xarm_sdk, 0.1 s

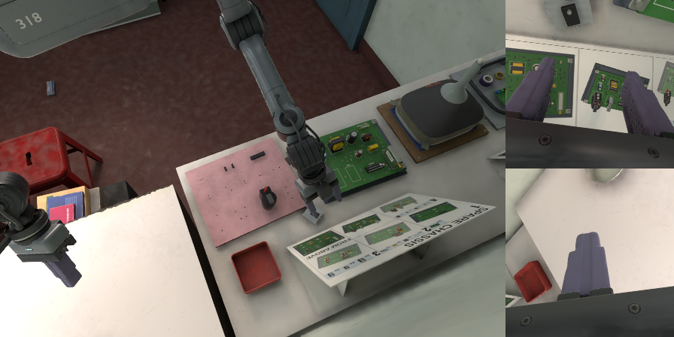R 361 -272 276, 59 -5 -81, -55 -75 -36, 0. L 489 313 105, 44 16 -89, 5 98 20, 68. Base. Camera 644 -26 970, -37 24 -90, 56 83 0
right.set_servo_cartesian([360.5, -271.8, 275.5, -156.1, -28.2, -48.3])
right.set_gripper_position(0)
left.set_servo_cartesian([489.4, 312.9, 104.7, 167.2, 24.7, 171.4])
left.set_gripper_position(611)
base.move(0.0, 0.0, 0.0)

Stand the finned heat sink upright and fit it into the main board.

right.set_gripper_position(3)
left.set_servo_cartesian([482.6, 303.6, 93.9, 175.1, 25.6, 189.3])
base.move(0.0, -0.2, 0.0)
